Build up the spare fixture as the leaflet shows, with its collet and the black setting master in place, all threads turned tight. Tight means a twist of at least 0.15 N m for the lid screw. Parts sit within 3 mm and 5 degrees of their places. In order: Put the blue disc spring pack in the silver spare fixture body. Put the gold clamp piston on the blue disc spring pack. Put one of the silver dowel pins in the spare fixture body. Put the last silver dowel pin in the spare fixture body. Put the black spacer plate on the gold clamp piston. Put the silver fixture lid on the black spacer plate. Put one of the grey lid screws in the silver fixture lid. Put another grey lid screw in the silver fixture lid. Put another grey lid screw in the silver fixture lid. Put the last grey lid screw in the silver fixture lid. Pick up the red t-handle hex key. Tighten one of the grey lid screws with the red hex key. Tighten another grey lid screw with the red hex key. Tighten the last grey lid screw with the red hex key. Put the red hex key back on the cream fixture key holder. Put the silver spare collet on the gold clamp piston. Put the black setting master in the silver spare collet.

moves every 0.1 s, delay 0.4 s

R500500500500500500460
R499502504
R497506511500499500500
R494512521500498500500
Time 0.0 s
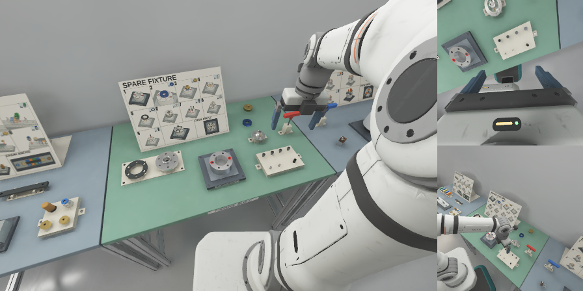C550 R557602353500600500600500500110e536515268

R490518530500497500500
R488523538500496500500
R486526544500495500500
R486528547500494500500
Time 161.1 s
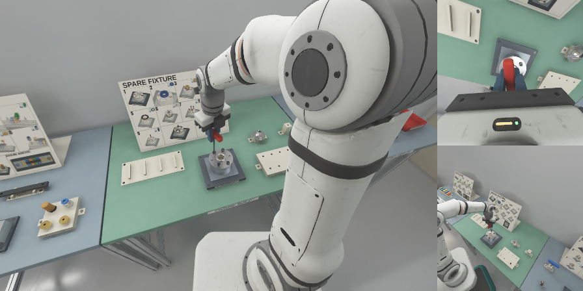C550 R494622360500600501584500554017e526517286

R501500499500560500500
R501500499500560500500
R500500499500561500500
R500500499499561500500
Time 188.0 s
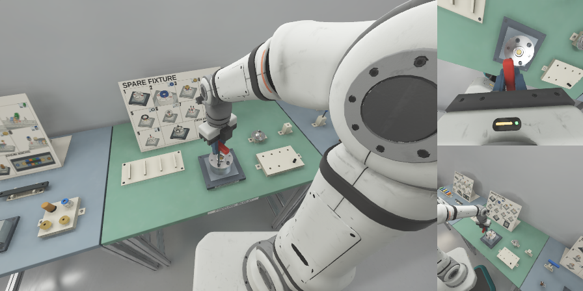C550 R498620345500600500566500575017e531515272

R500500499499439501500
R501500499500440500500
R501499499501442500500
R501500499500447501500
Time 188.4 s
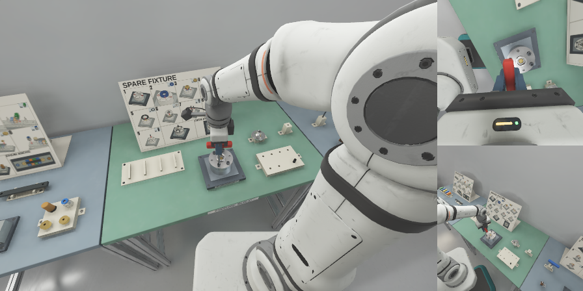C550 R498620344500600500483500599017e531515272

R500503500500467501500
R500506500500488500500
R500504500
hold
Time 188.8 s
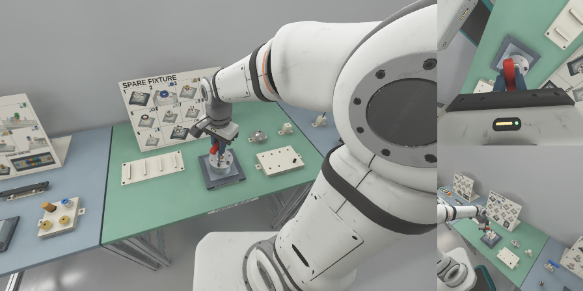C550 R498620344500600500414500551017e532515271

hold
R500500500499524500500
R500500500500549500500
R500500500500559499500
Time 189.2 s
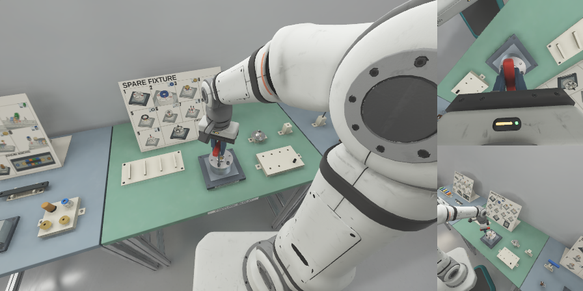C550 R498622344500600500406500533017e531515272

R500500500500560499500
R500500501499560499500
R500500501499560499500
R500500500499560499500
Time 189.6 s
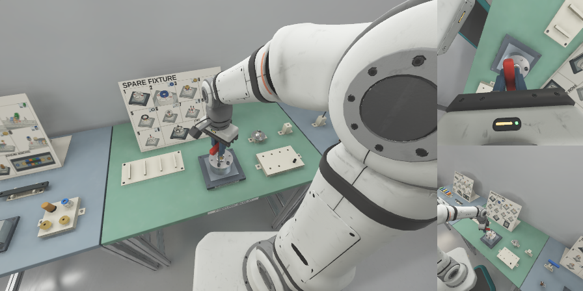C550 R498622344500600500430499571017e531515272

R501500500500560499500
R501500500500560500500
R501500500500560500500
R501500500499560499500
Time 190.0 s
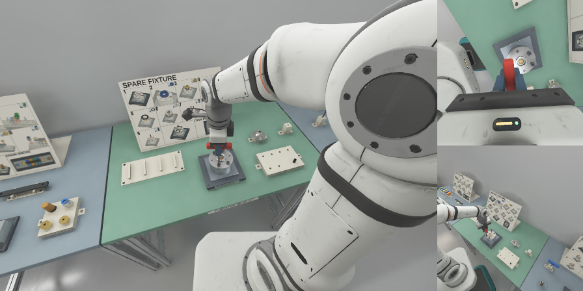C550 R498622345500600500511500599017e531515273

R501500500499560499500
R501500500499560500500
R501500499500560500500
R501500499500560500500
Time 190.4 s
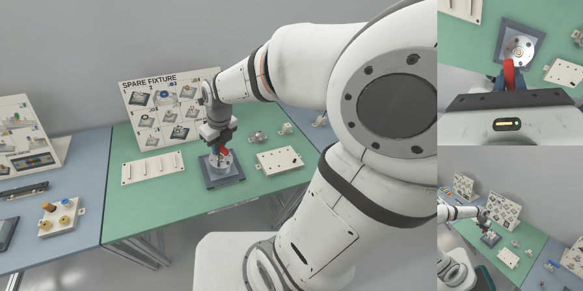C550 R498622345500600501584500555017e531515273

R501500499499560500500
R501500499499561500500
R500500499499561499500
R500500498500560499500
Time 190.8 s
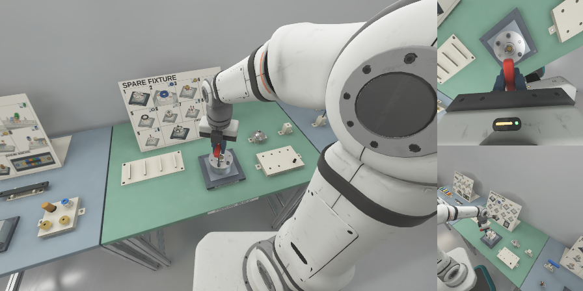C550 R499622345500600501595500470017e531515273

R500500498500560500500
R500500498500560500500
R500500499499560500500
R500500499499560500500
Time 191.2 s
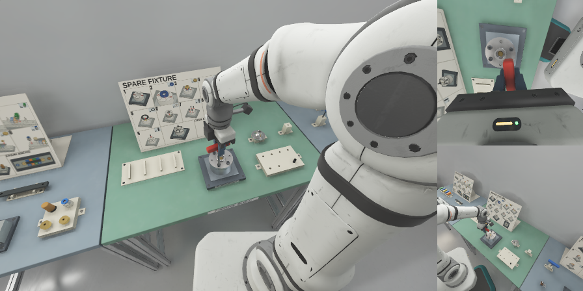C550 R499622345501600500536500407017e531515273

R500499499500556500500
R500497499500535500500
R500494499500509500500
R500494500500478500500
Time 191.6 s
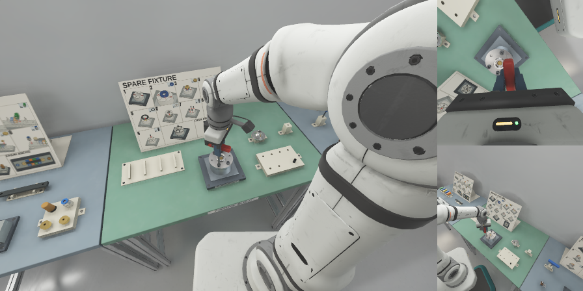C550 R499622344500600500451500413017e531515272

R500497501500453500500
R500500501500442500500
R500500501500440500500
R500499501500439501500
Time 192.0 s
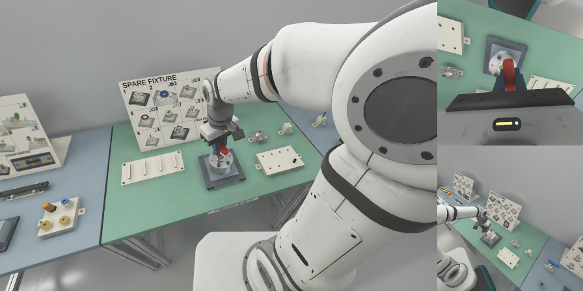C550 R499621344500600500423500436017e531515272

R500499501500439501500
R500500501500440500500
R500500501500440500500
R499500501500440500500
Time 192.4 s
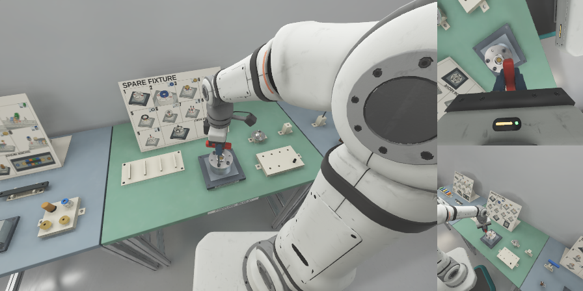C550 R499620344500600500497500400017e531515272

R499500500500440500500
R499499500500439500500
R499499500500439501500
R499500500499440501500
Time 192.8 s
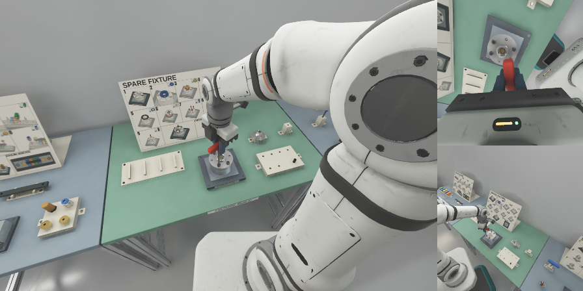C550 R499620345500600500576500434017e531515272

R499500499500440500500
R499500499500439500500
R500499499500439500500
R500499500500440500500
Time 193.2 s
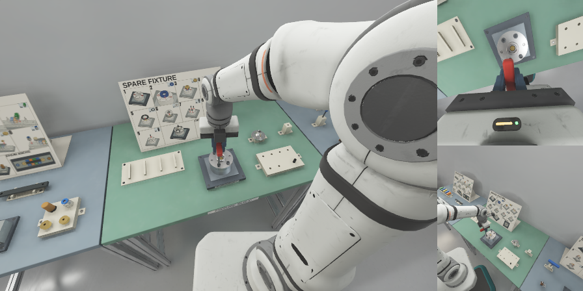C550 R498620345500600500598500518017e531515272

R500500499500440500500
R500500499500439501500
R500500499500439501500
R500499499500440500500
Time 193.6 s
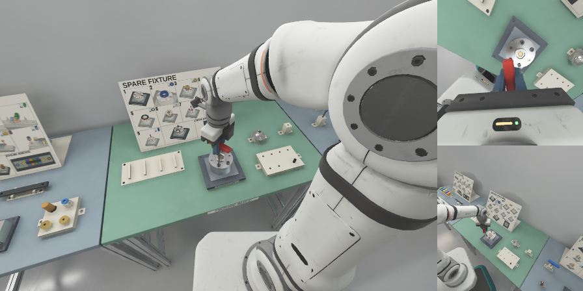C550 R498620345500600500548500588017e531515272

R500499499500440500500
R501500499500441501500
R501501499500447501500
R501503500500467500500
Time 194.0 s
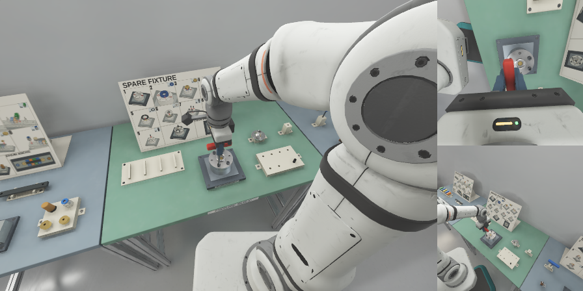C550 R498620344500600500462500592017e531515272

R500505500
R500504500500498500500
hold
hold
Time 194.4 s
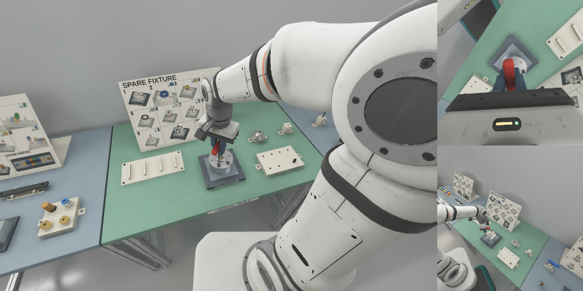C550 R498621344500600500407500537017e531515272

R500500500500525500500
R500500500500549499500
R499500500499559499500
R500500500499560499500
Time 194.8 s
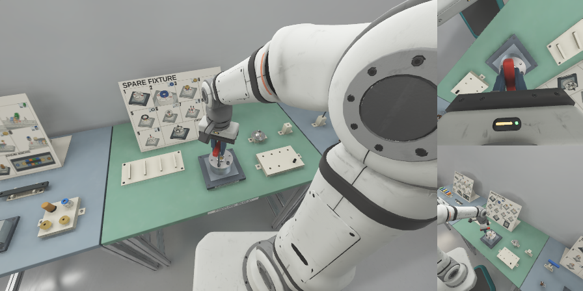C550 R498622344500600500405500533017e531515272

R500500500500560500500
R500500500500560500500
R500500500499560499500
R500500501499560499500
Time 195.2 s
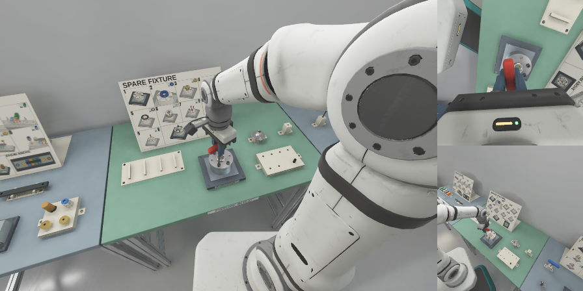C550 R498622344500600500447500585017e531515272

R501500500499560500500
R501500500500560500500
R501500500499560500500
R501500500499560499500
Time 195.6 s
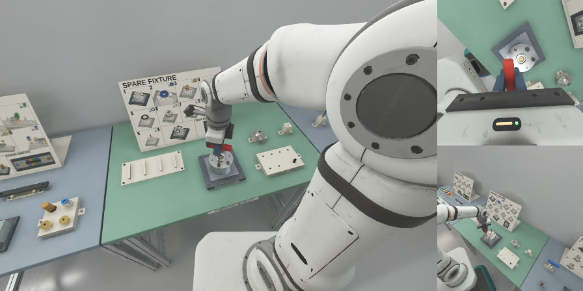C550 R498622345500600500532500595017e531515273

R501500499499560500500
R501500499500560500500
R501500499500560500500
R501500499499560500500
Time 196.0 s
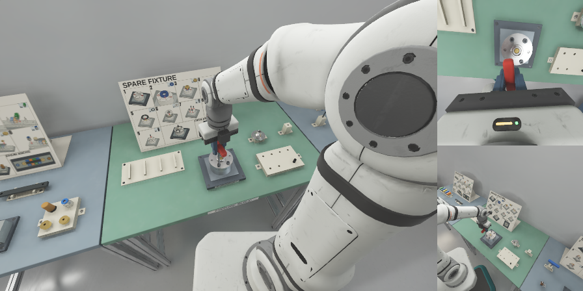C550 R498622345500600500594500535017e531515273

R501500499499561500500
R500500499499561500500
R500500498500560499500
R500500498500560499500
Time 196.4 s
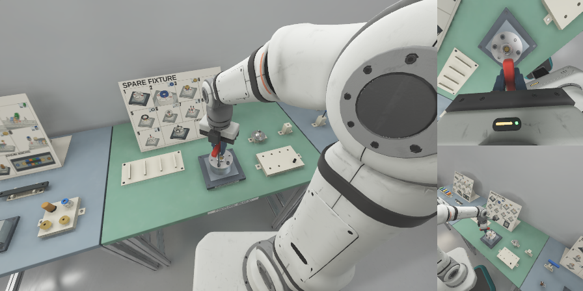C550 R499622345500600501586500450017e531515273

R500500499500560500500
R500500499499560500500
R500500499499560500500
R500499499500556500500
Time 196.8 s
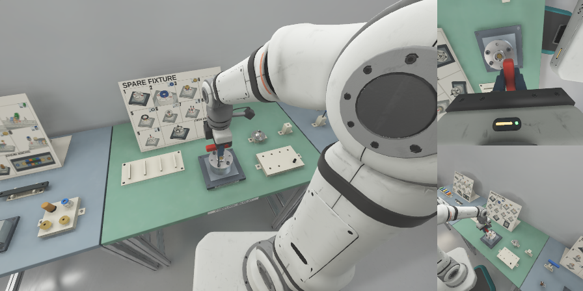C550 R499622345501600500515500401017e531515273

R500497499500535500500
R500494499500509500500
R500494500500478500500
R500497500500453500500
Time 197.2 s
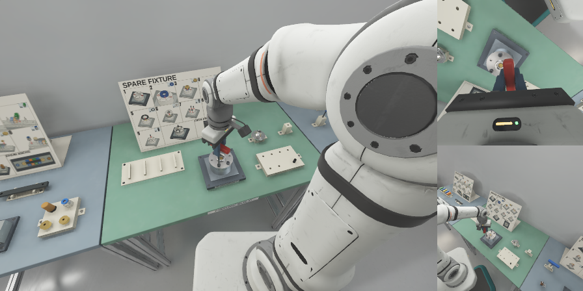C550 R499622344500600500433500426017e531515273

R500500501500442500500
R500500501500440501500
R500499501500440501500
R500499501500440500500
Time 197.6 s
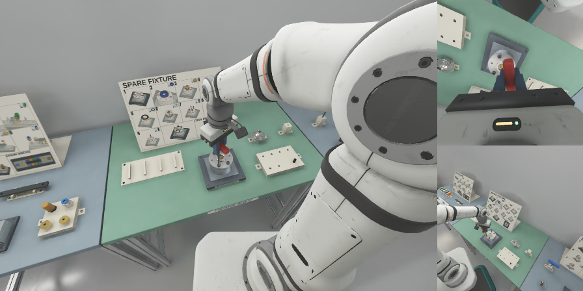C550 R499621344500600500436500424017e531515272

R500500501500439500500
R499500501500439501500
R499500501500440501500
R499500501500440500500
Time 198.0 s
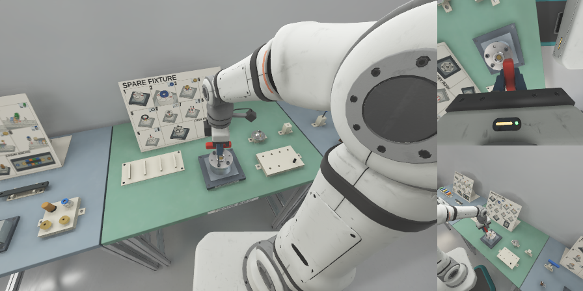C550 R499620345500600500518500402017e531515272

R499500500500439500500
R499499500500439500500
R499499499500440500500
R499499499500440500500
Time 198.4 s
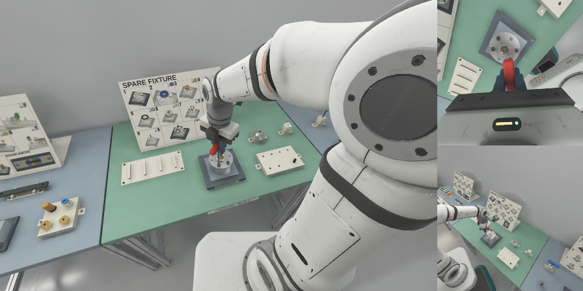C550 R499621345500600500588500453017e531515272

R500500499500439500500
R500500500500439501500
R500500499500440501500
R500500499500440500500
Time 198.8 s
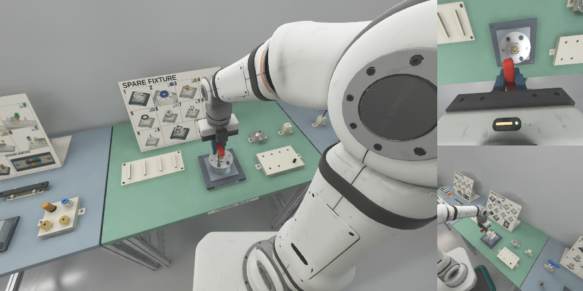C550 R498621345500600500592500539017e531515272

R500499499500439500500
R500499499500439500500
R500500499500440500500
R500500499500440500500
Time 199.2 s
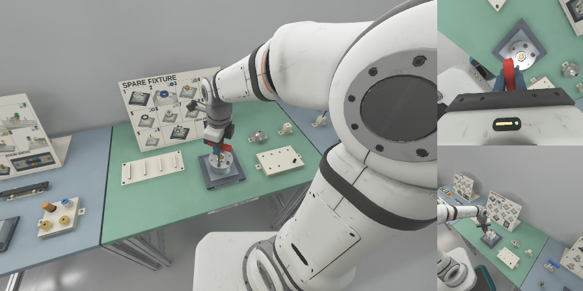C550 R498621344500600500528500596017e531515272

R501500499500441501500
R501500500500447501500
R501503500500467500500
R500506500
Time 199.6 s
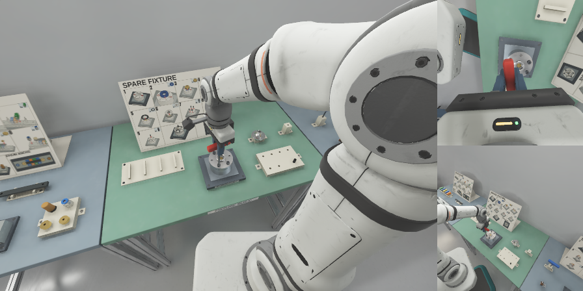C550 R498621344500600500442500582017e531515272

R500504500500498500500
hold
hold
hold
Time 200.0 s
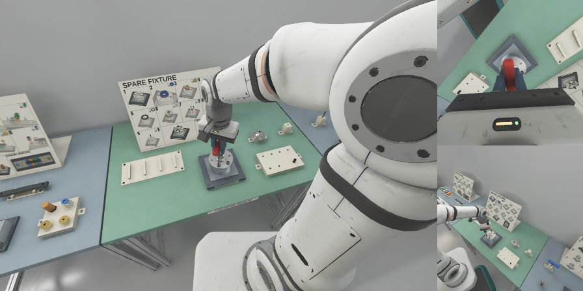C550 R498622344500600500406500533017e531515272

R500500500500523500500
R499500500500546500500
R499500500500556499500
R499500500499556499500
R500500500499557500500
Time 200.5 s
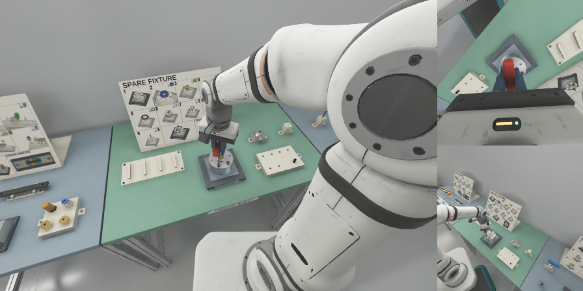C550 R499622344500600500406500533017e531515273

R500500500500557500500
R500500500500557500500
R500500500499556499500
R500500501499557500500
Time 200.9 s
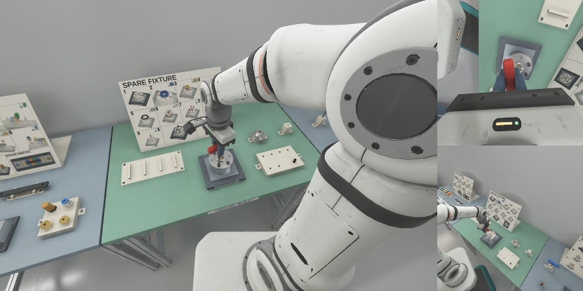C550 R498622344500600500453500588017e531515273

R501500500499557500500
R501500500500557500500
R501500500500557500500
R501500500499556499500
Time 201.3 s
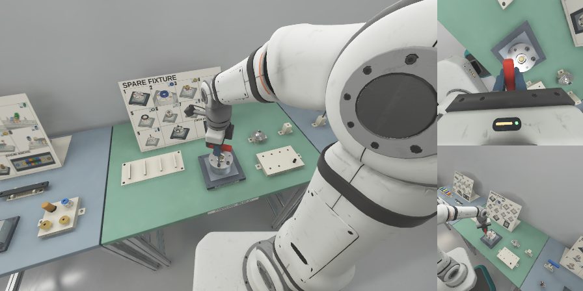C550 R498622345500600500534500594017e531515273

R501500500499556500500
R501500499499557500500
R501500499500557500500
R501500499500557499500
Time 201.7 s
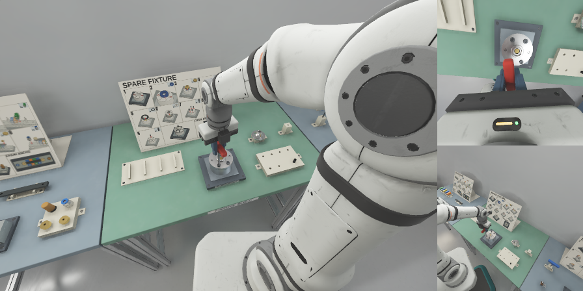C550 R498622345500600501593500538017e531515273

R500500499499554500500
R500500499499543500500
R500500499500531500500
R500500499500525500500
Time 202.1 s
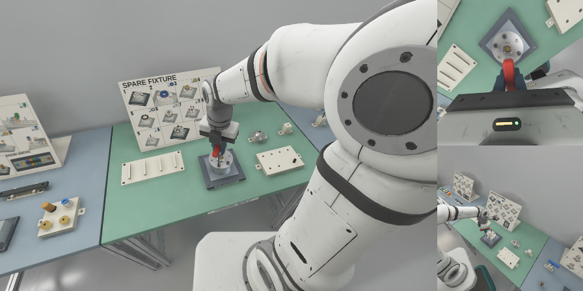C550 R499622345500600500590500457017e531515273

R500500499500523500500
R500500499499523500500
R500500499500523500500
R500500499500523500500
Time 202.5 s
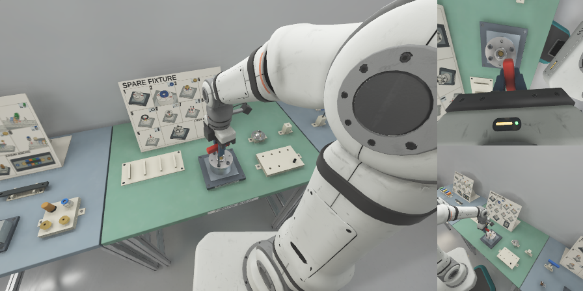C550 R499622345500600500546500411017e531515273

R500500499500522500500
R500500500499518500500
R500500500500495500500
hold
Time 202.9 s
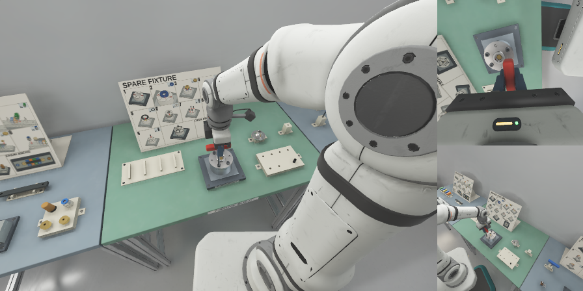C550 R499622345500600500513500401017e531515273

hold
hold
hold
R500491500
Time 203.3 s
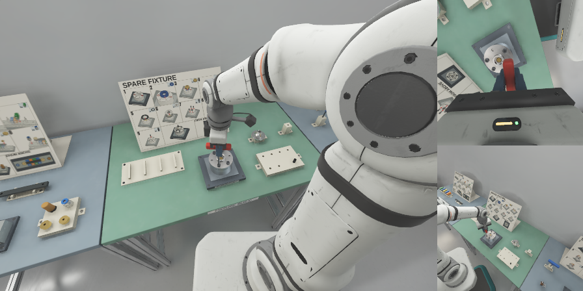C550 R499622345500600500497500400017e531515273

R500484501499496500500
R501488502499475500500
R501496505500454501500
R501499509500443501500
R502498511500441500500
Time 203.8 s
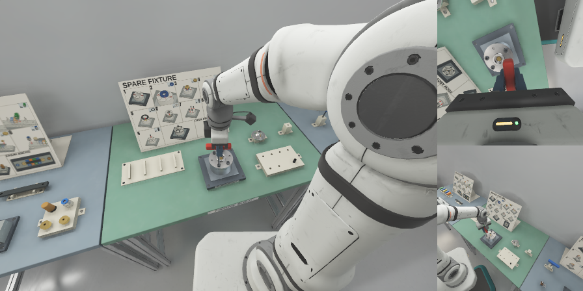C550 R499621345500600500502500400017e531515272

R502498514500441500500
R502498516500441500500
R503499517500441500500
R503498517500440500500
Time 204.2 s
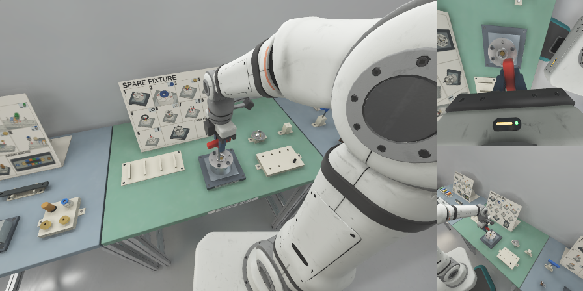C550 R499618347500600500555500416017e531515272

R503498516500440501500
R503498516500441501500
R503498514500441500500
R502498511501440500500
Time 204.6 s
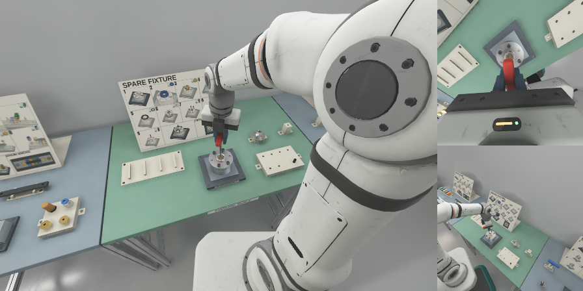C550 R500617353500600500599500488017e530516277

R501498508501440500500
R501499504500441500500
R501500502500441500500
R500500500500440501500
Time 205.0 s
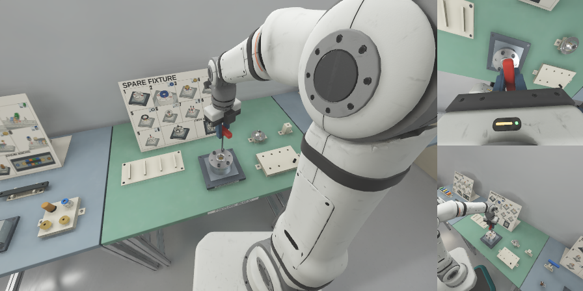C550 R502617360500600499573500569017e529516282

R500499499500440501500
R501499499500441500500
R501500499500441500500
R501500499500445501500
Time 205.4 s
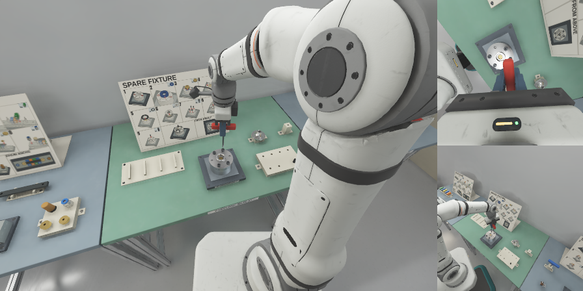C550 R502616362500600500493500600017e528517284

R500500500500465501500
R500499500500487500500
hold
hold
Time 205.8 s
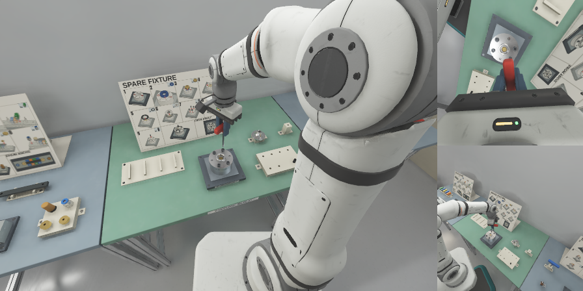C550 R502616362500600500419500558017e528517284

R501505499500500500500
R501509499
R501509500
R500507500
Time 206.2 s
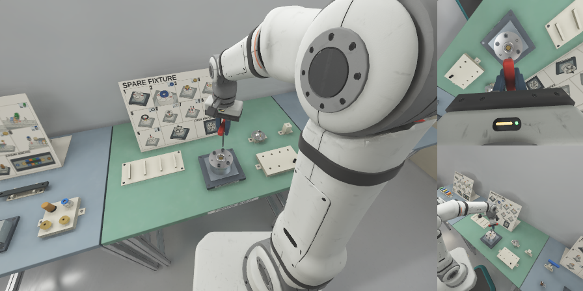C550 R502616362500600500405500531017e528517283

R500506500
R500505500
hold
hold
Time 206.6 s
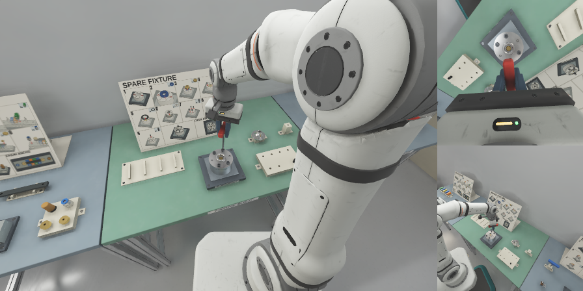C550 R503619362500600500405500531017e528517284

hold
R500500500500523499500
R499500500500546499500
R499500500500555499500
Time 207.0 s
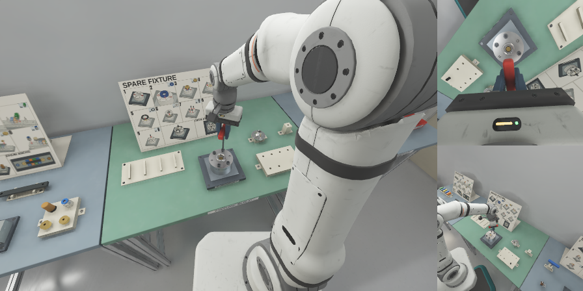C550 R503621362500600500405500531017e528517285

R500500500500556500500
R500500501500557500500
R500500501499557500500
R500500501499556499500
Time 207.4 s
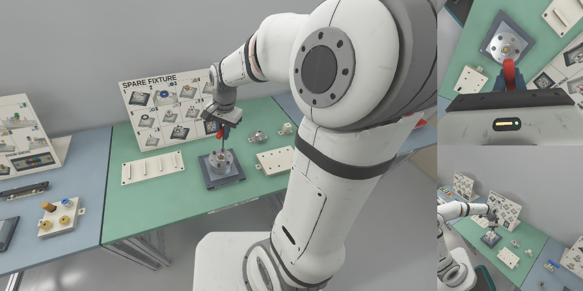C550 R502621362500600500420500560017e528517285

R500500500500556499500
R500500500500557499500
R501500500500557500500
R501500501499557500500
